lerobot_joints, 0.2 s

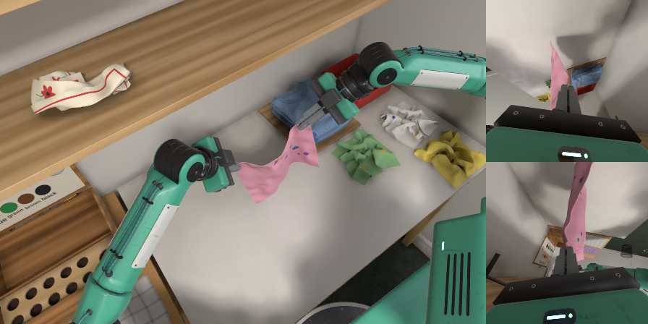R joints 110 52 -81 114 114 -59 -36, 537 -94 328, 27 69 -67, -91 -3 -40, 3. L joints 89 43 -60 109 103 -78 -41, 555 90 281, 18 -61 -77, 91 -20 37, 2. Torso joints 479. Base. Camera 134 279 938, 52 -26 -81, -53 -84 -7
{"right_j1.pos": 109.9, "right_j2.pos": 51.7, "right_j3.pos": -81.3, "right_j4.pos": 113.5, "right_j5.pos": 114.1, "right_j6.pos": -58.8, "right_j7.pos": -36.0, "right_grip.pos": 2, "left_j1.pos": 89.3, "left_j2.pos": 43.3, "left_j3.pos": -60.3, "left_j4.pos": 109.3, "left_j5.pos": 102.8, "left_j6.pos": -78.4, "left_j7.pos": -40.6, "left_grip.pos": 2, "t1.pos": 478.9, "forward.pos": 0.0, "left.pos": 0.0, "turn_left.pos": 0.0}

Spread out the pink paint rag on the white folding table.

{"right_j1.pos": 110.4, "right_j2.pos": 51.6, "right_j3.pos": -84.1, "right_j4.pos": 113.3, "right_j5.pos": 111.2, "right_j6.pos": -55.4, "right_j7.pos": -38.0, "right_grip.pos": 0, "left_j1.pos": 92.0, "left_j2.pos": 44.0, "left_j3.pos": -62.7, "left_j4.pos": 111.0, "left_j5.pos": 96.4, "left_j6.pos": -78.6, "left_j7.pos": -35.9, "left_grip.pos": 0, "t1.pos": 472.5, "forward.pos": 0.1, "left.pos": 0.1, "turn_left.pos": 0.0}
